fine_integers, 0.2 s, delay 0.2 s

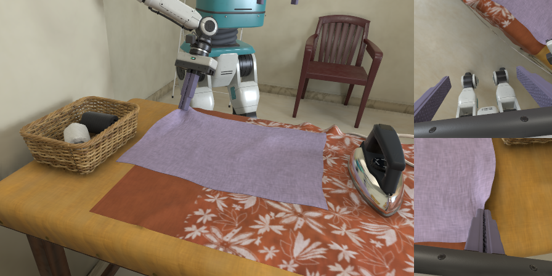R 381 -353 35, 24 -40 -88, -86 -51 -1, 2. L 372 -24 350, 0 0 -100, 0 -100 0, 128. Camera 1202 -699 409, -77 41 -48, 45 89 4
38085,-35320,3536,24670,-14164,6186,231,37191,-2390,35041,-31410,1,7,12800

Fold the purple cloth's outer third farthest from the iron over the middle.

38456,-34816,6170,24840,-13976,6127,0,37175,-2367,35057,-31412,4,4,12800
